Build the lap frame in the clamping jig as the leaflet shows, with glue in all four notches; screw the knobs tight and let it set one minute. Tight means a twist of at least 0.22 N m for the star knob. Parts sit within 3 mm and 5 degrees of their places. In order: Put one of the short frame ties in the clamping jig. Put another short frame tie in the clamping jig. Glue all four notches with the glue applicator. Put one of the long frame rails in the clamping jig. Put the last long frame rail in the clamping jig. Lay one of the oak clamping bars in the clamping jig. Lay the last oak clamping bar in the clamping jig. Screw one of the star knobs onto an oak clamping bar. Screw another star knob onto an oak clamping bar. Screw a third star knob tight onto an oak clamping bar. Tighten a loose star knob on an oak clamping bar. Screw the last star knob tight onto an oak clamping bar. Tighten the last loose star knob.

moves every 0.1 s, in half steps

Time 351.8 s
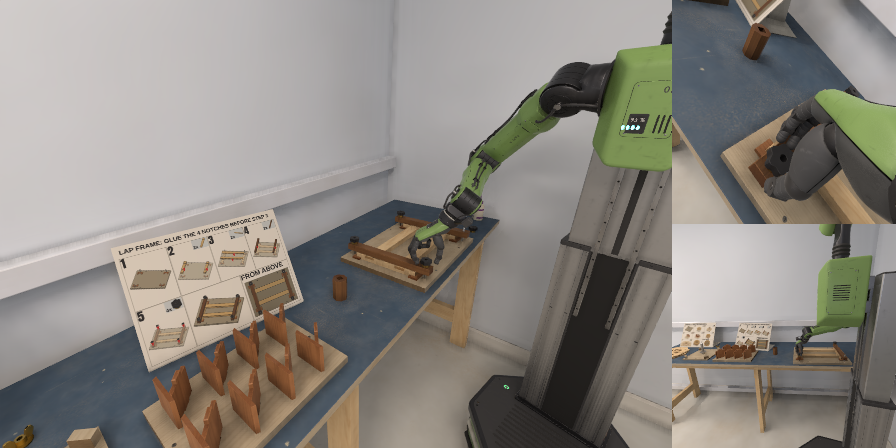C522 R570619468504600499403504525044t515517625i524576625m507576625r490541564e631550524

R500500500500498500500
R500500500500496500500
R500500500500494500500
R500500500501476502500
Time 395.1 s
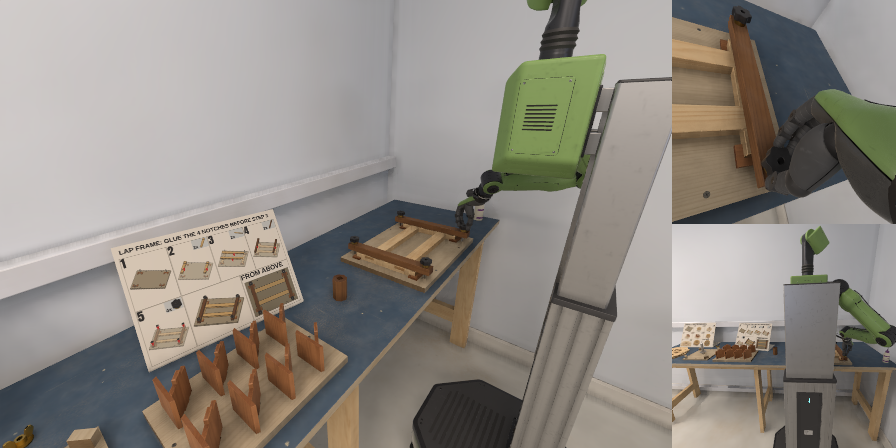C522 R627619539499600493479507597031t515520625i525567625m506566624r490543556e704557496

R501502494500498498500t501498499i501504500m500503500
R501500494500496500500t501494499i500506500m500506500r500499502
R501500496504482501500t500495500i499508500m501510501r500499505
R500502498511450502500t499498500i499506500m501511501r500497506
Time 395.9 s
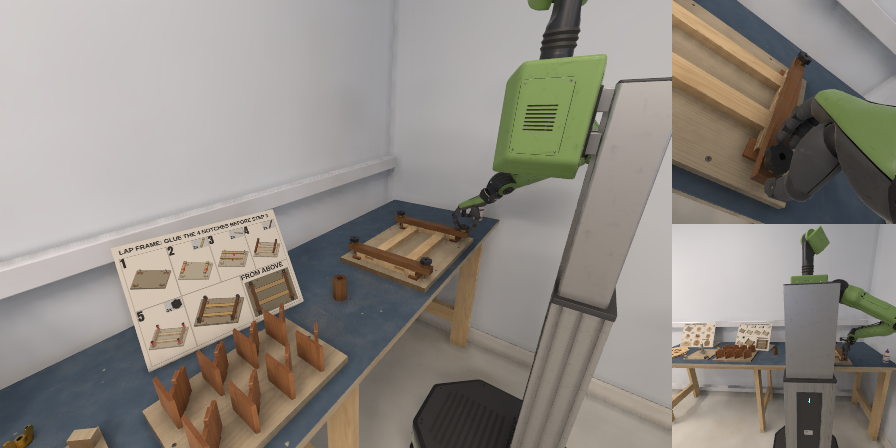C522 R628619538498600503423496563045t515517624i524576625m506576625r490540565e712536512

R500500498504424507500t500501500
R502498500503458503500r500500501
R500498500500486502500
hold
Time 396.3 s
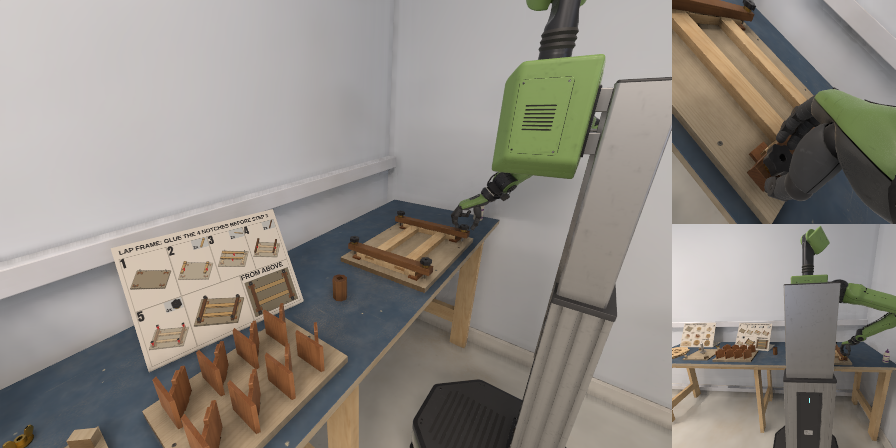C522 R627619538493600504406492532044t515517624i524576625m506576625r490540566e710525523

hold
Rt500505500i500496500m500495500
hold
Ri500496500m500496500
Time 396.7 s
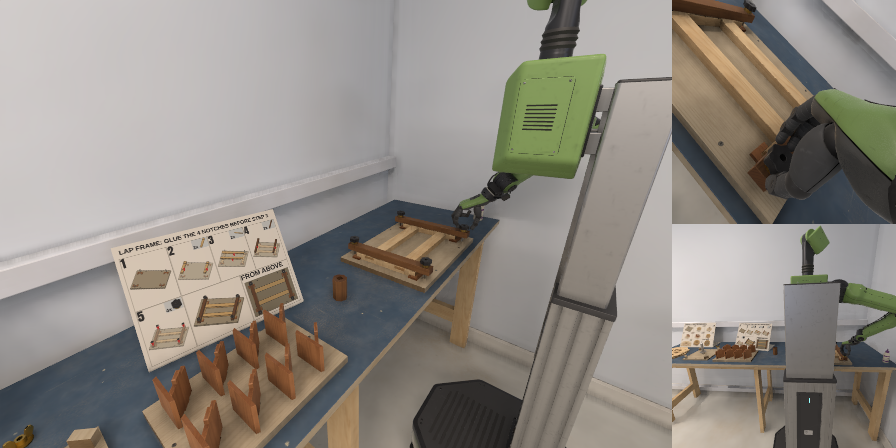C522 R627619538493600503406492532037t515521624i524573625m506572625r490540566e710525523

Rt500504500i500496500m500496500
R500500498t500504500i500496500m500495500
Rt500504500i500501500m500501500
Rt501511498i499495499m500495498r500500499
Rt502526492i498487497m500487495r500500497
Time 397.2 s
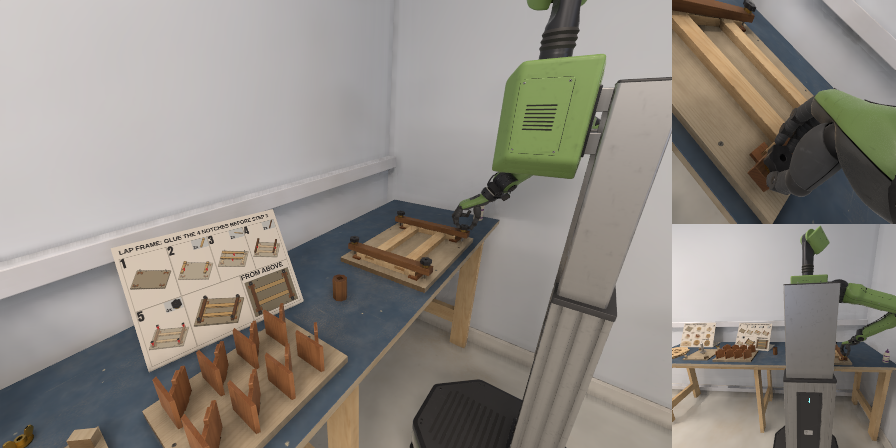C522 R627619538493600503406492532032t515523625i524571625m506571625r490540566e710525523

Rt504539484i498480494m499480492
Rt504538484i498480494m499480492r500500497
R498500500500502500500t505539482i497478493m499478491r500500497
R498500498500508500500
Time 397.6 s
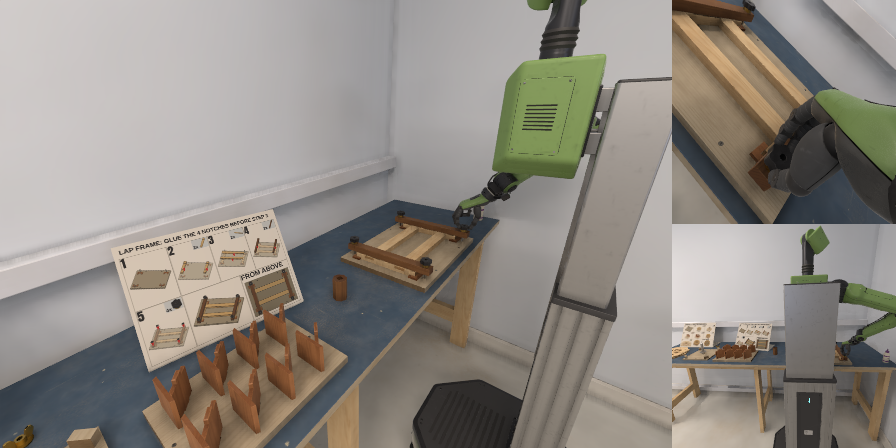C522 R628619538493600503406492533028t515526624i524569625m506569625r490540562e710525523

R498500498500516498500r500500497
R498500500497524497500
R498502502497530497500i498480493r500501497
R498502502497530497500
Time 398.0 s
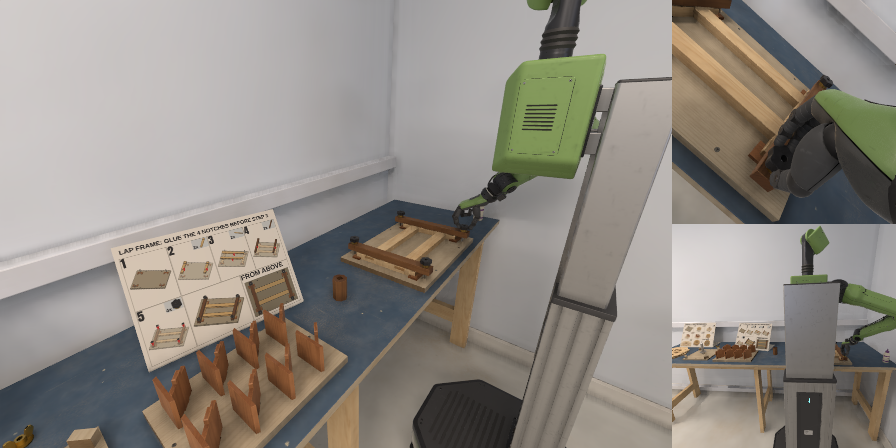C522 R627619537495600503413494549028t512526624i525567625m506570625r490541558e711529519

R500500502497530497500
R501502504499528496500t510540482i496482494r500501499
R503502503500526498500
R503500503500524498500t513541482i497484495r500501499
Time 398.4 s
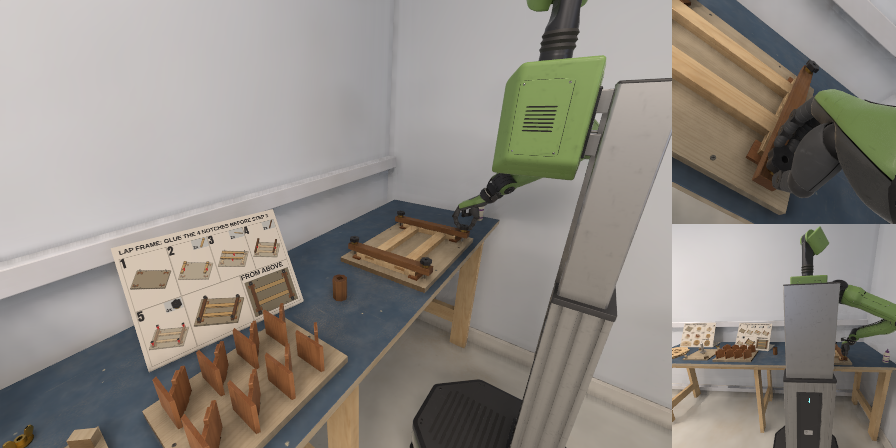C522 R627619537497600502424496564027t509526624i524567624m506570625r490542557e712535513

R503502503500520498500
R503502503500512498500
hold
Rt514541482i496483495r500501499
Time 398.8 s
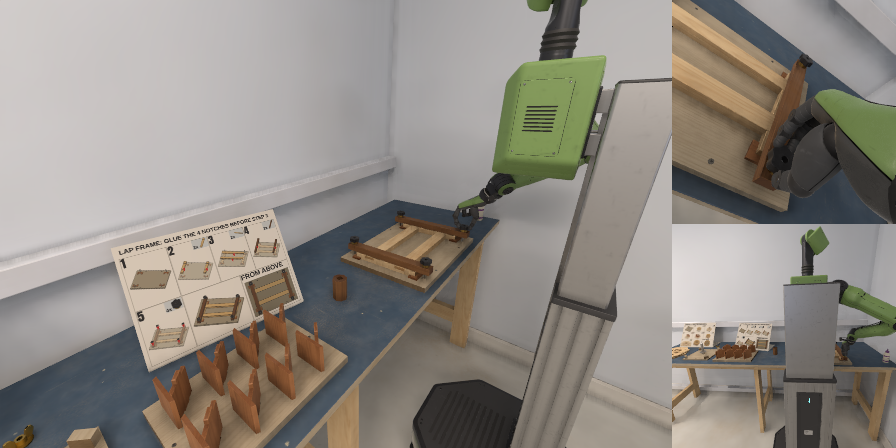C522 R627619537498600502428497569027t510525624i525566624m506570625r490542556e712539510

hold
R505502503500508498500
R508502507497518497500t514541481i497483494
R508502507497526497500
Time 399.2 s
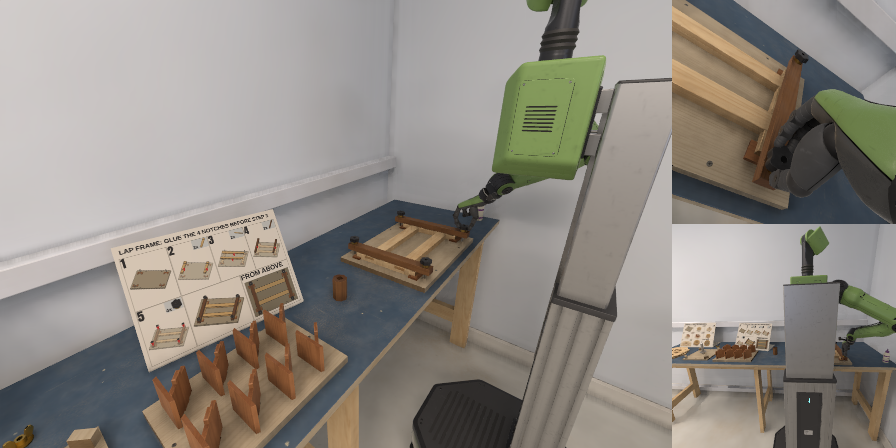C522 R627619537498600501433498574028t514525624i524567625m506569625r490543555e712540509

R508504507497530497500
R507504505497530497500
R507504505495530495500
R507504505495526497500
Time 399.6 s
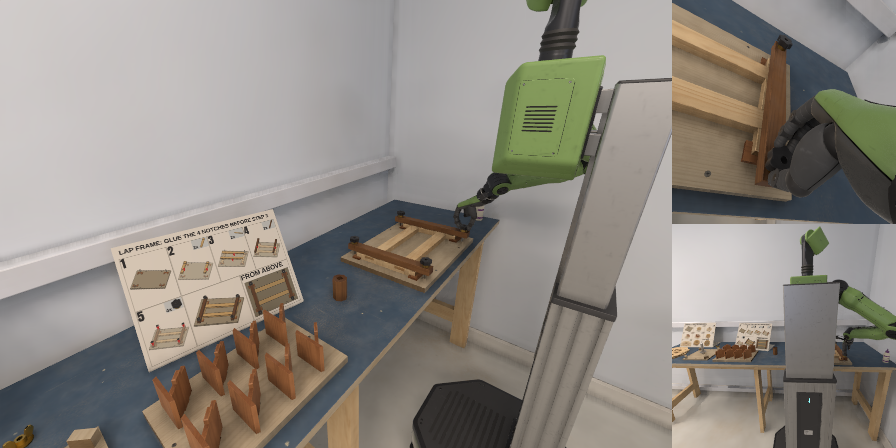C522 R626619537500600499448501585027t514525624i524566625m506569625r490543555e710547503

R509504504497516497500
hold
R509504504
hold
R502500502500500500500
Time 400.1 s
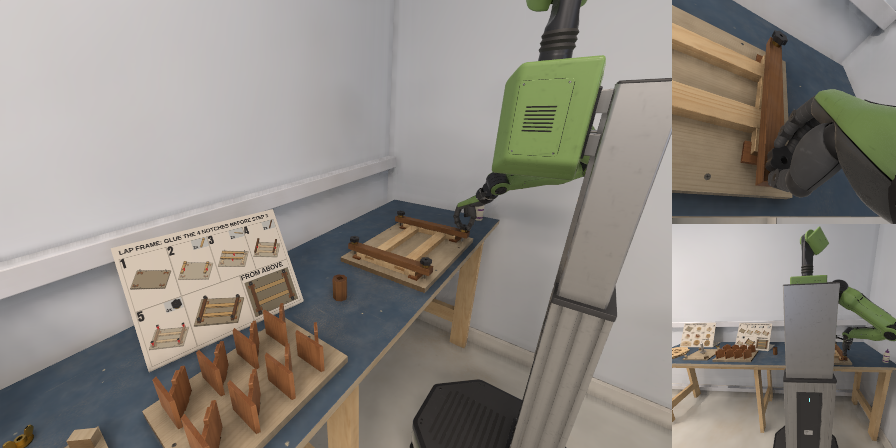C522 R626619538500600499451501587027t514525624i524566625m506569625r490543555e709549501

hold
hold
hold
R507502503500504498500t508530489i498488496m499485494
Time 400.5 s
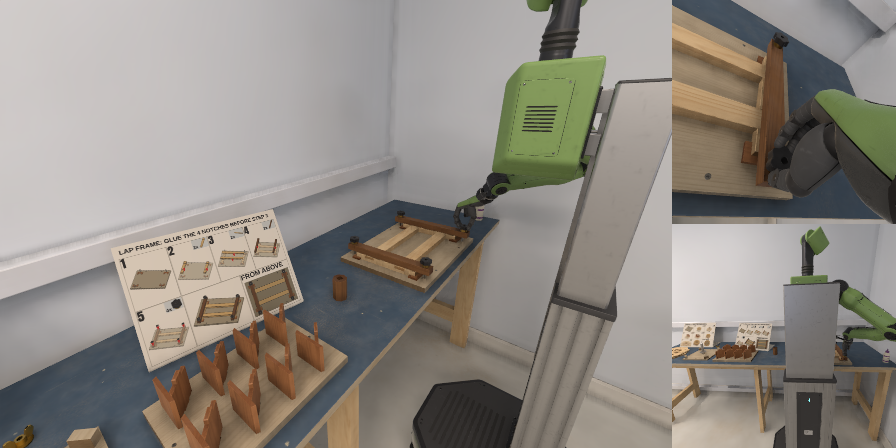C522 R626618537500600499449501586027t514525624i523566625m506569625r490543555e709549501

R511504504499506496500t503509498i499497499m500495499
Rt500499500i500501500m500501500
R511504504500502498500t500498500i500502500m500502500
R509504502500498500500t500497500i500502500m500503500
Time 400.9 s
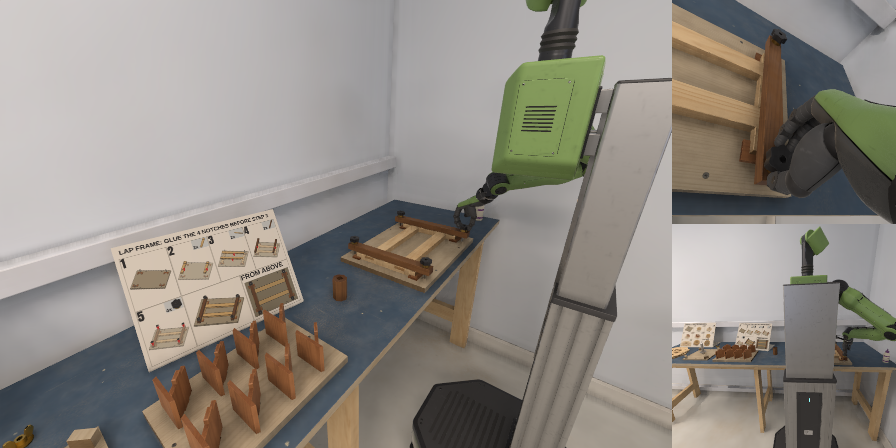C522 R627619538501600499451502587031t515523624i524569625m506571625r490543555e709549502

R506502501500492500500t500496500i499503500m500504500r500500501
R504500499504470501500t500493500i499507500m500505500r500498505
R502500500505452503500t500496500i499507500m500502500r500499505
R500500500503464503500i500506500m500501500r500499505
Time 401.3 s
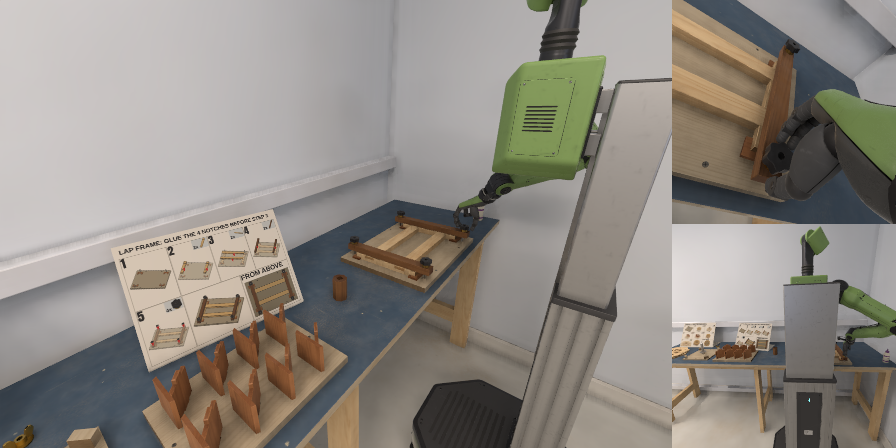C522 R628619538500600501438500579043t515518624i523575625m506576625r490542558e712541508

R500500500i501500500r500499505
Rt500501500i500498500r500499505
Ri500497500
Rr500499502
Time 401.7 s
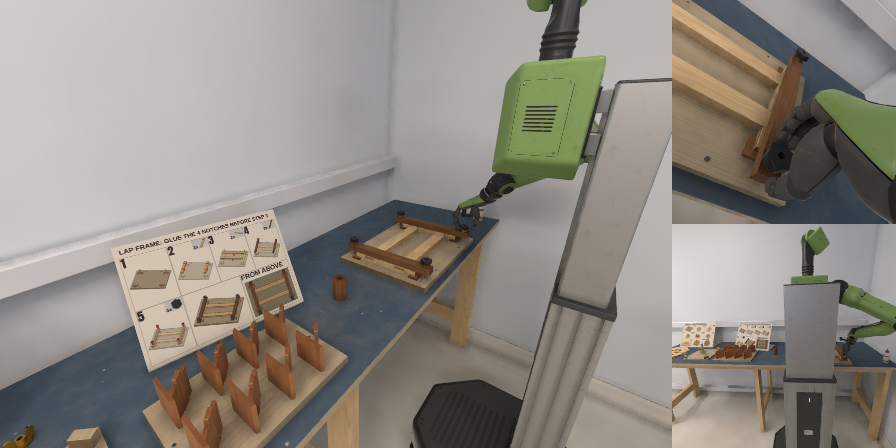C522 R628619538499600501430498572043t515518624i524576625m506576625r490541565e712538511

hold
Rt500505500i500495500m500495500
hold
Rt500505500i500496500m500495500
